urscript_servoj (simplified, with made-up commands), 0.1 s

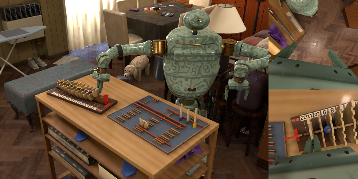R joints 123 122 -106 111 -138 100 -8, 273 -636 101, 25 -17 -95, -56 -83 0, 6. L joints 97 60 -93 132 120 -106 105, 371 235 95, 0 0 -100, 0 100 0, 110. Torso joints 305. Base. Camera 1999 -391 1016, -88 -1 -47, 0 100 -1
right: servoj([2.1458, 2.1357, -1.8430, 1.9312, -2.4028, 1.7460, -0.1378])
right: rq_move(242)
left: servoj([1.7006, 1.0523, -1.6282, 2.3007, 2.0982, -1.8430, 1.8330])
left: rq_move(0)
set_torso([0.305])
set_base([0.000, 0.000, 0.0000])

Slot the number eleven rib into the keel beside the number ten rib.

right: servoj([2.1486, 2.1330, -1.8605, 1.9212, -2.4012, 1.7327, -0.1336])
right: rq_move(254)
left: servoj([1.7019, 1.0501, -1.6285, 2.3002, 2.0995, -1.8441, 1.8349])
set_base([0.000, 0.000, -0.0001])
